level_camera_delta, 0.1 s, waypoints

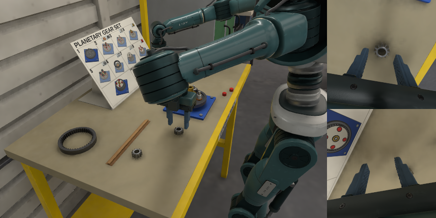R -39 519 1097, 0 100 0, 95 0 32, 50. L 29 520 693, 0 100 0, 90 0 -43, 49. Base. Camera 563, -2 55 83, 100 4 0

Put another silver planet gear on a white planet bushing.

R500500500501500500500 L501511498500507500500 B501500500
